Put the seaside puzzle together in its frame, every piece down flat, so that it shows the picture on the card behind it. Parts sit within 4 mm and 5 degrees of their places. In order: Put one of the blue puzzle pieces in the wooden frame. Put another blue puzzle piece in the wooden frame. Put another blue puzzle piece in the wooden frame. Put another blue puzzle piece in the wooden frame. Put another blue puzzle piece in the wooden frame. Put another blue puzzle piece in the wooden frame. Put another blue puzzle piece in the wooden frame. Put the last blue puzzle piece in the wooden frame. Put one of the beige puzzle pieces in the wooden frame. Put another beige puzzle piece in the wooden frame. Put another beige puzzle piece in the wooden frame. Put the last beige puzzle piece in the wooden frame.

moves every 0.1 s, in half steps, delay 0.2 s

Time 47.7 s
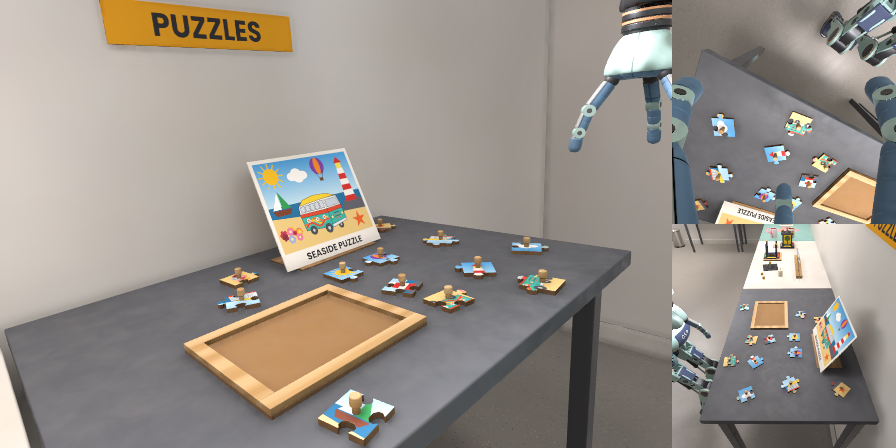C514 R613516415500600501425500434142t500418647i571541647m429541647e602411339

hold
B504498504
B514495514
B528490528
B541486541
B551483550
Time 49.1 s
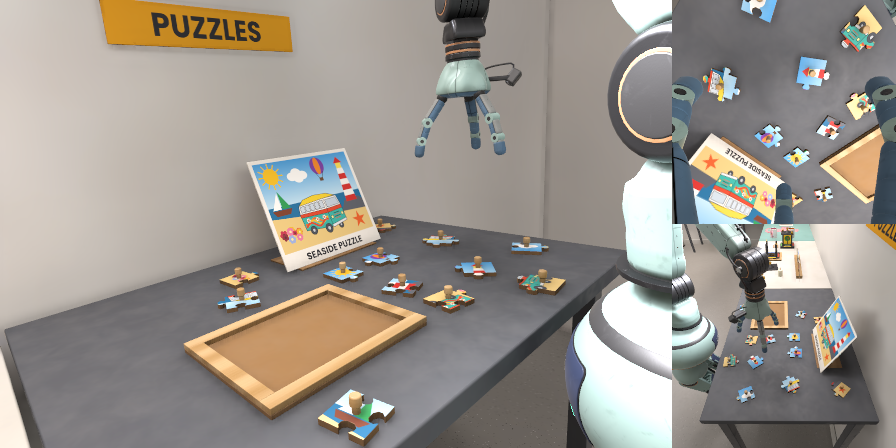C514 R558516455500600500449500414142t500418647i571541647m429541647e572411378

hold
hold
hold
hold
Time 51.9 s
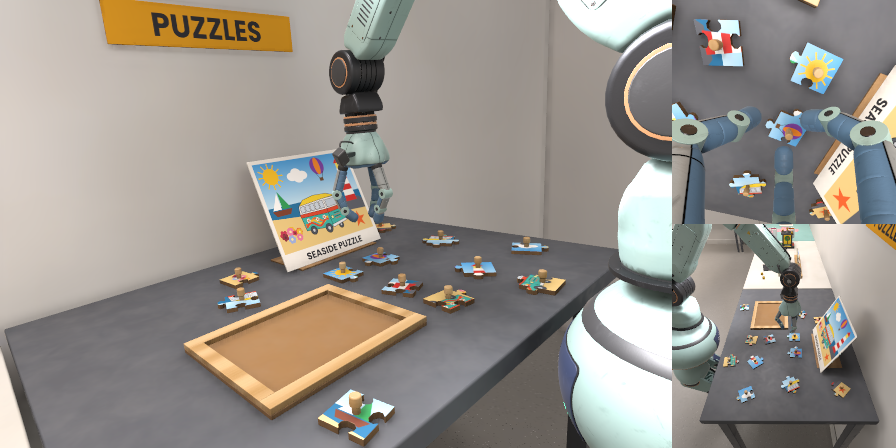C514 R512544448501600500450500587039t500469647i522513646m478513646e549423394

R458538493500534502500
R464540494500518500500
R477534498
R490526500
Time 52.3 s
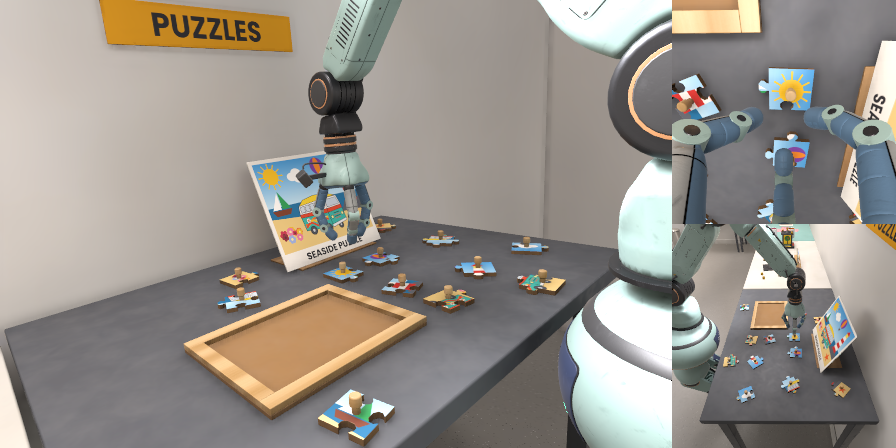C514 R502552447500600500480500598042t500471647i525514647m475514647e542429397

R498514498
hold
hold
hold
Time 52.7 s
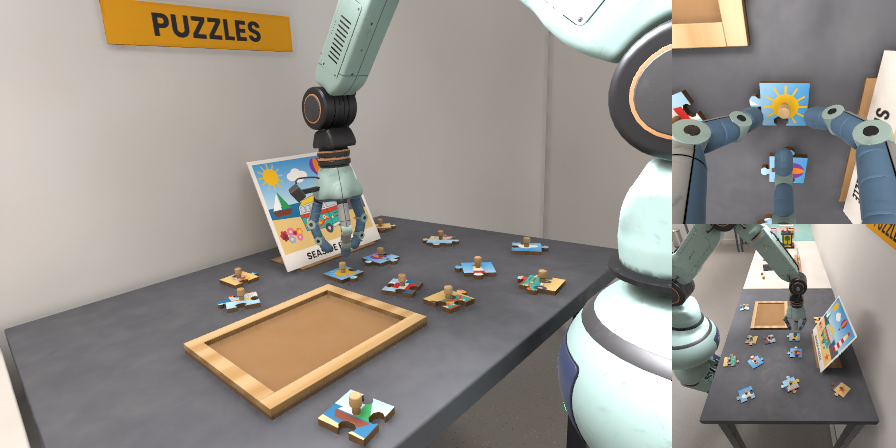C514 R500557446500600500481500598042t500471647i525514647m475514647e539432399

R500506500t500505500i495497500m505497500
R500516498
R500522498500500502500t500505500i495497500m505497500
R500526498t500505500i495497500m505497500
R500526498t500505500i495497500m505497500
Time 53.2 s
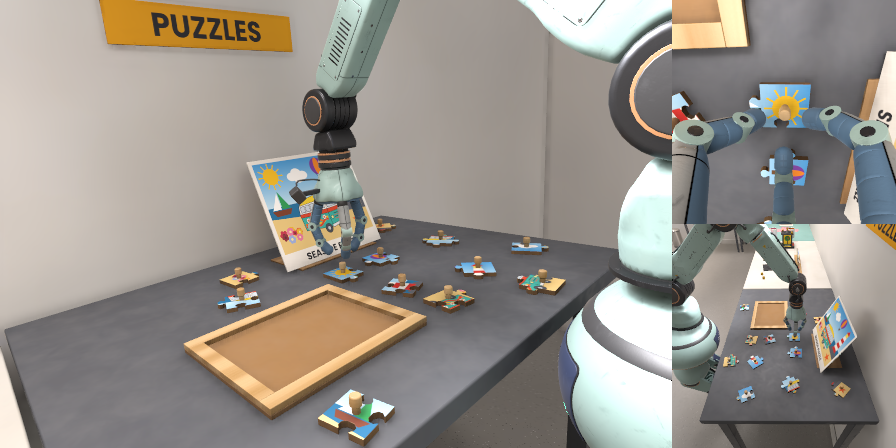C514 R500558446500600500481500598035t500474647i522513647m478512647e538433400

R500522498t500505500i495497500m505497500
R500516500t500505500i495497500m505497500
R500512500t500505500i495497500m505497500
Rt500505500i495497500m505497500
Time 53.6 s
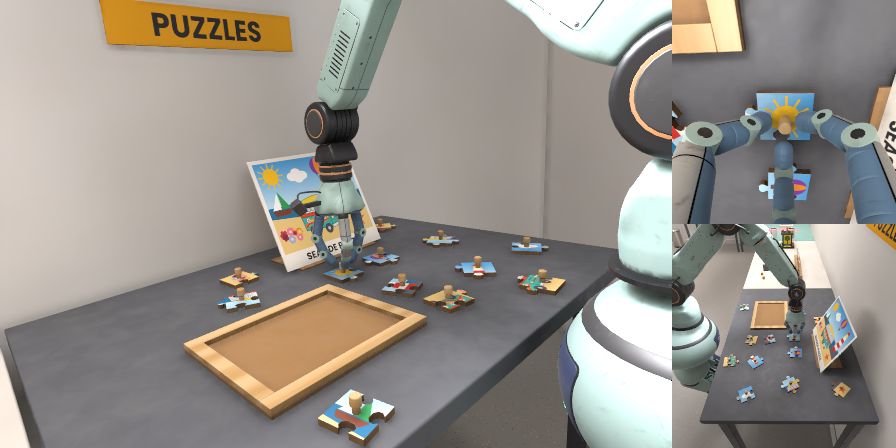C514 R500564446500600500481500598023t500480647i517509647m483509647e537436402

Rt500505500i495497500m505497500
Rt500505500i496498499m504498499
Rt500503498i495498497m505498497
Rt500505497i491495495m509495495
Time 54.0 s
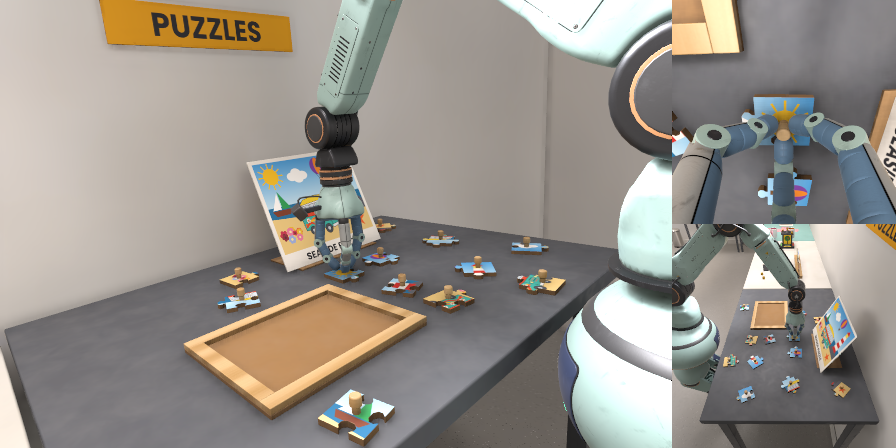C514 R500565446500600500481500598011t500486647i512506647m488506647e536437402

Rt500507496i488493493m512493493
R500490500t500508496
R500478500i489494494m511494494
R500458500i490494494
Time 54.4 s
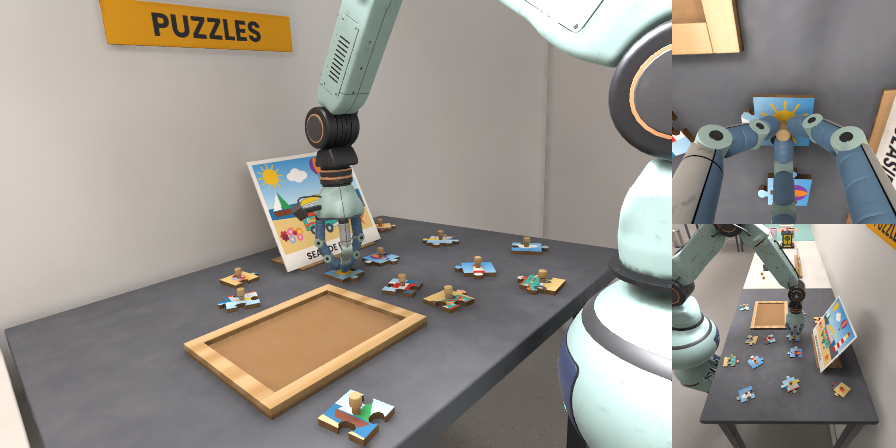C514 R500565446499600500481500598008t500487646i510506647m490505647e536437402

R497444494
R482440471
R465446441
R448462418500498498500
